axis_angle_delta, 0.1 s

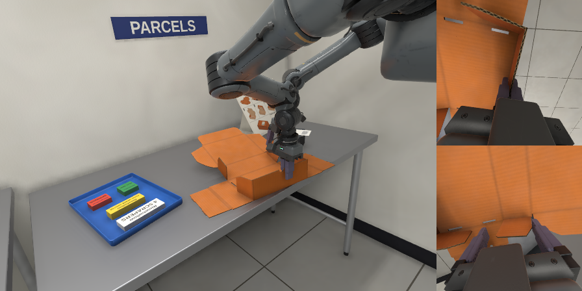R 584 -115 71, 18 11 -98, 98 -2 18, 94. L 417 -4 48, 0 0 -100, -100 3 0, 7. Base. Camera -153 585 490, 81 -46 -36, -52 -85 -9

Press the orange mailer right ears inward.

right position: -2.6 0.3 1.1; rotation: -0.42 0.91 0.00 6.3; gripper: 9.4
left position: 0.0 0.0 -0.4; rotation: 0.11 -0.25 0.96 1.3; gripper: 0.0
base: 0.0 0.0 0.0
